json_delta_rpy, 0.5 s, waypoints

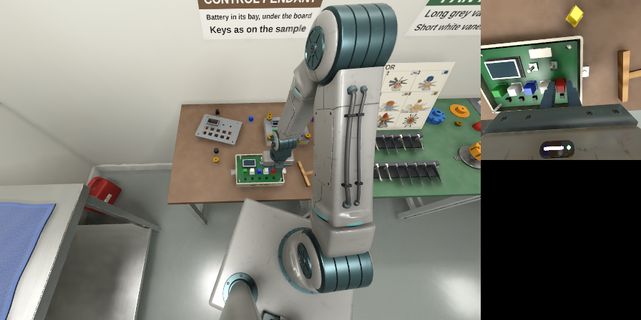R 362 158 44, -1 0 -100, 36 -93 0, 20. Base. Camera -16 172 785, 45 16 -88, 33 -94 0

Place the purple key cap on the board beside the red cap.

{"arm": {"position": {"x": 49.6, "y": -16.8, "z": 45.8}, "rotation": {"roll": 0.0, "pitch": -0.1, "yaw": -5.7}}}
